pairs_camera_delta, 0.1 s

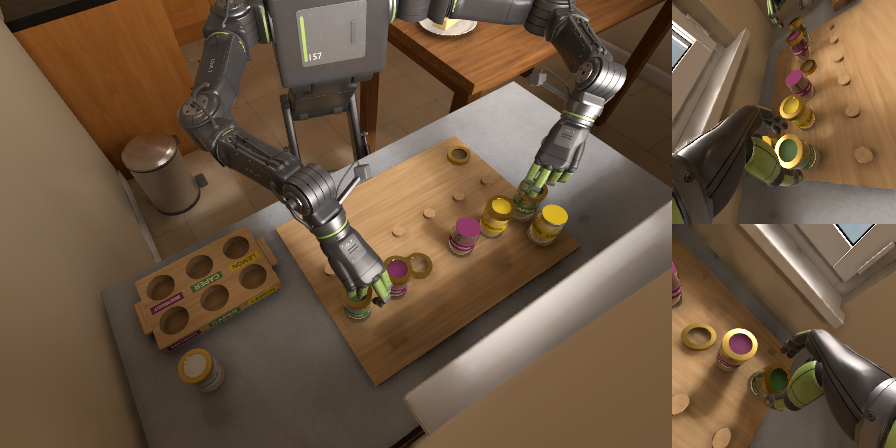R 50 107 728, 4 56 83, 69 58 -42, 70, tips 15 4 124, 23 89 125, 6 89 125, -10 41 63, -22 40 57. L 434 -98 857, 4 55 83, 55 -71 45, 69, tips 15 -5 125, 24 -89 126, 6 -88 125, -10 -41 63, -22 -40 57. Base. Camera 1650, -4 -55 -83

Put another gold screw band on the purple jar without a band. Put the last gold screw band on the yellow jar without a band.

R: position x=+42 y=-31 z=+7 rotation rx=-0.3 ry=-4.4 rz=-6.4 grip=-1 thumb thumb_x=+0 thumb_y=+1 thumb_z=+0 index index_x=+0 index_y=+0 index_z=+0 middle middle_x=+0 middle_y=+0 middle_z=+0 ring ring_x=+0 ring_y=+0 ring_z=+1 little little_x=+0 little_y=+0 little_z=+1 | L: position x=-22 y=-33 z=+19 rotation rx=+0.0 ry=+0.0 rz=+0.1 grip=+1 thumb thumb_x=+0 thumb_y=+0 thumb_z=+0 index index_x=+0 index_y=+0 index_z=+0 middle middle_x=+0 middle_y=+0 middle_z=+0 ring ring_x=+0 ring_y=+0 ring_z=+2 little little_x=+0 little_y=+0 little_z=+1 | base forward=+0 left=+0 turn_left=+0.0
